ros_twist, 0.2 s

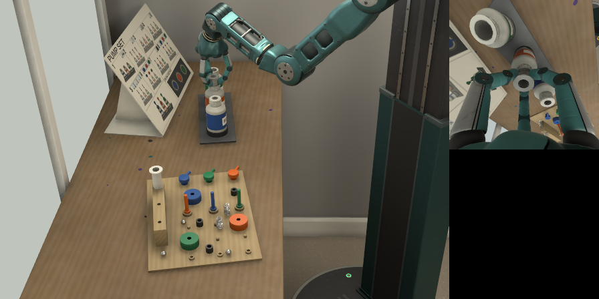R 244 -513 140, 0 0 -100, 8 100 0, 21, tips 0 -20 152, 16 9 151, -16 9 151. Base. Camera 1084 1072 1094, -40 -73 -56, -86 51 -5

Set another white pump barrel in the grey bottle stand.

twist: {linear: {x: 0.000, y: 0.000, z: 0.000}, angular: {x: 0.00, y: 0.00, z: 0.00}}
gripper: {position: 0.027}
thumb: {thumb_x: 0.000, thumb_y: 0.000, thumb_z: 0.000}
index: {index_x: 0.006, index_y: 0.003, index_z: 0.000}
middle: {middle_x: -0.005, middle_y: 0.004, middle_z: 0.000}
cmd_vel: {linear: {x: 0.000, y: 0.000}, angular: {z: 0.00}}
